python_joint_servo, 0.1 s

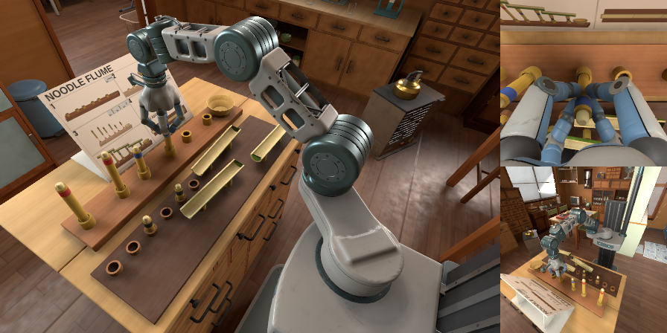R joints 41 -41 51 60 -2 70 135, 689 -108 139, -1 1 -100, -69 -72 0, 15, tips 0 -17 157, 16 0 156, 0 17 157, -18 0 157. Torso joints 587. Base. Camera 153 318 694, 31 -59 -74, -85 -53 6
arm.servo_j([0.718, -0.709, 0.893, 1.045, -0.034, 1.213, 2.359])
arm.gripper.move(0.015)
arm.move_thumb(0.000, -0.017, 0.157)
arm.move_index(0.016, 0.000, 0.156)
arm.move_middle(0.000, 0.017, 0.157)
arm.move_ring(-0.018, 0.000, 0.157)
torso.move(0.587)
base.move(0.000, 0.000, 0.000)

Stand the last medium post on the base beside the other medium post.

arm.servo_j([0.718, -0.709, 0.920, 1.056, -0.031, 1.178, 2.357])
arm.gripper.move(0.001)
arm.move_thumb(0.000, 0.002, 0.146)
arm.move_index(-0.009, 0.000, 0.140)
arm.move_middle(-0.001, -0.013, 0.139)
arm.move_ring(0.011, 0.000, 0.139)
